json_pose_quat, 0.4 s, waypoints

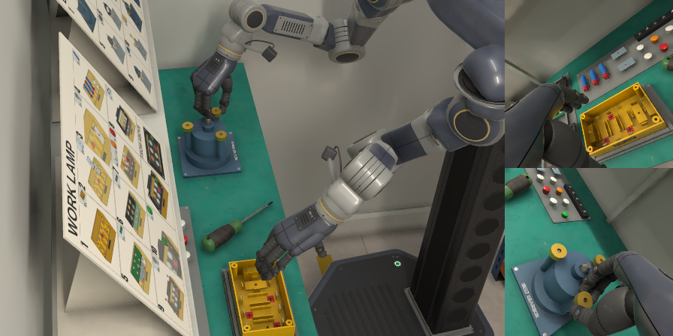R 450 -256 880, -1 0 -100, 88 47 -1, 13, tips 23 30 124, 24 60 125, 5 55 122, -10 40 60, -21 40 54. L 425 248 939, 0 0 -100, -100 0 0, 96, tips 15 12 123, 21 -106 124, 4 -106 125, -13 -107 122, -28 -104 102. Base. Camera 794 1168 2146, -21 -68 -70, -96 27 3
{"right": {"position": [0.450, -0.256, 0.880], "rotation": [0.002, -0.516, -0.856, 0.003], "gripper": 0.013, "thumb": [0.023, 0.030, 0.124], "index": [0.024, 0.060, 0.125], "middle": [0.005, 0.055, 0.122], "ring": [-0.010, 0.040, 0.060], "little": [-0.021, 0.040, 0.054]}, "left": {"position": [0.425, 0.248, 0.939], "rotation": [0.001, 0.707, -0.707, 0.001], "gripper": 0.096, "thumb": [0.015, 0.012, 0.123], "index": [0.021, -0.106, 0.124], "middle": [0.004, -0.106, 0.125], "ring": [-0.013, -0.107, 0.122], "little": [-0.028, -0.104, 0.102]}, "base": [0.000, 0.000, 0.000]}

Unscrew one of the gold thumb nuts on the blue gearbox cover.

{"right": {"position": [0.451, -0.259, 0.878], "rotation": [0.002, -0.093, -0.996, 0.001], "gripper": 0.000, "thumb": [0.011, 0.035, 0.122], "index": [0.023, 0.058, 0.124], "middle": [0.007, 0.061, 0.125], "ring": [-0.010, 0.041, 0.057], "little": [-0.022, 0.042, 0.051]}, "left": {"position": [0.426, 0.247, 0.939]}}
